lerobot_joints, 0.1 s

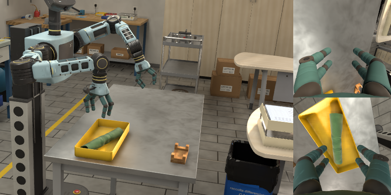R joints 91 81 -83 115 -87 97 57, 408 -359 150, 0 0 -100, -92 39 0, 71, tips 18 -44 131, 19 44 131, -19 43 131, -19 -43 131. L joints 122 45 -123 112 -97 61 66, 534 176 145, 42 -1 -91, 91 -1 42, 51, tips 19 34 131, 19 -34 131, -19 -34 131, -19 34 131. Torso joints 688. Base. Camera 850 -1814 728, -15 94 -31, 98 18 7
{"right_j1.pos": 91.4, "right_j2.pos": 81.3, "right_j3.pos": -83.4, "right_j4.pos": 115.2, "right_j5.pos": -86.6, "right_j6.pos": 97.1, "right_j7.pos": 57.1, "right_grip.pos": 64, "right_thumb_x.pos": 18.4, "right_thumb_y.pos": -43.5, "right_thumb_z.pos": 130.9, "right_index_x.pos": 18.6, "right_index_y.pos": 43.6, "right_index_z.pos": 131.1, "right_middle_x.pos": -18.6, "right_middle_y.pos": 43.3, "right_middle_z.pos": 131.3, "right_ring_x.pos": -18.6, "right_ring_y.pos": -43.2, "right_ring_z.pos": 131.4, "left_j1.pos": 121.7, "left_j2.pos": 44.8, "left_j3.pos": -123.5, "left_j4.pos": 111.6, "left_j5.pos": -96.6, "left_j6.pos": 61.0, "left_j7.pos": 66.3, "left_grip.pos": 46, "left_thumb_x.pos": 18.6, "left_thumb_y.pos": 33.8, "left_thumb_z.pos": 130.9, "left_index_x.pos": 18.6, "left_index_y.pos": -33.9, "left_index_z.pos": 131.2, "left_middle_x.pos": -18.6, "left_middle_y.pos": -34.1, "left_middle_z.pos": 131.4, "left_ring_x.pos": -18.6, "left_ring_y.pos": 34.0, "left_ring_z.pos": 130.9, "t1.pos": 688.5, "forward.pos": 0.0, "left.pos": 0.0, "turn_left.pos": 0.0}

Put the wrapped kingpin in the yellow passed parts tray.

{"right_j1.pos": 91.3, "right_j2.pos": 81.1, "right_j3.pos": -83.4, "right_j4.pos": 115.2, "right_j5.pos": -86.7, "right_j6.pos": 97.1, "right_j7.pos": 57.4, "right_grip.pos": 63, "right_thumb_x.pos": 18.4, "right_thumb_y.pos": -43.9, "right_thumb_z.pos": 131.2, "right_index_x.pos": 18.6, "right_index_y.pos": 43.9, "right_index_z.pos": 131.3, "right_middle_x.pos": -18.6, "right_middle_y.pos": 43.0, "right_middle_z.pos": 131.3, "right_ring_x.pos": -18.6, "right_ring_y.pos": -42.9, "right_ring_z.pos": 131.4, "left_j1.pos": 121.7, "left_j2.pos": 44.9, "left_j3.pos": -123.5, "left_j4.pos": 111.7, "left_j5.pos": -96.6, "left_j6.pos": 61.1, "left_j7.pos": 66.2, "left_grip.pos": 46, "left_thumb_x.pos": 18.7, "left_thumb_y.pos": 34.0, "left_thumb_z.pos": 131.0, "left_index_x.pos": 18.6, "left_index_y.pos": -34.0, "left_index_z.pos": 131.2, "left_middle_x.pos": -18.6, "left_middle_y.pos": -34.4, "left_middle_z.pos": 131.3, "left_ring_x.pos": -18.6, "left_ring_y.pos": 34.3, "left_ring_z.pos": 130.9, "t1.pos": 688.5, "forward.pos": -0.2, "left.pos": -0.2, "turn_left.pos": 0.0}
